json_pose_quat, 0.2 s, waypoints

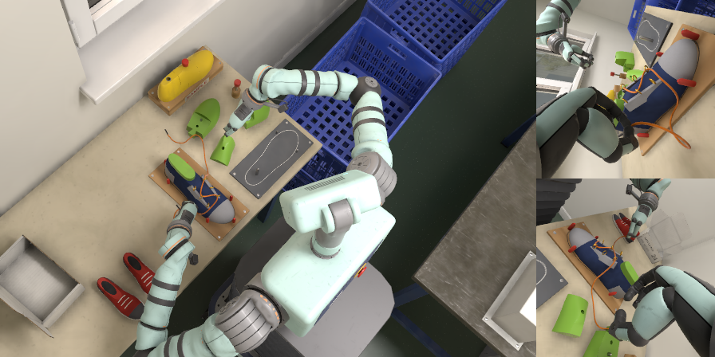R 452 -173 970, 19 0 -98, 0 100 0, 8, tips 14 25 90, 15 54 92, 6 37 62. L 399 94 903, 51 -7 -86, -19 96 -19, 0, tips 15 -33 91, 16 -43 92, 6 -38 53. Base. Camera 39 414 2436, 15 -34 -93, -74 -66 12
{"right": {"position": [0.452, -0.173, 0.970], "rotation": [0.097, -0.002, 0.995, 0.001], "gripper": 0.008, "thumb": [0.014, 0.025, 0.090], "index": [0.015, 0.054, 0.092], "middle": [0.006, 0.037, 0.062]}, "left": {"position": [0.399, 0.094, 0.903], "rotation": [0.259, -0.116, 0.956, -0.070], "gripper": 0.000, "thumb": [0.015, -0.033, 0.091], "index": [0.016, -0.043, 0.092], "middle": [0.006, -0.038, 0.053]}, "base": [0.000, 0.000, 0.000]}

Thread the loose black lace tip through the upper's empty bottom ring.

{"right": {"position": [0.450, -0.165, 0.969], "rotation": [0.100, -0.012, 0.995, -0.004], "thumb": [0.014, 0.024, 0.090], "index": [0.014, 0.054, 0.092]}, "left": {"position": [0.360, 0.069, 0.899], "rotation": [0.289, -0.154, 0.941, -0.081], "thumb": [0.018, -0.050, 0.080], "index": [0.020, -0.028, 0.081], "middle": [0.006, -0.037, 0.053]}}
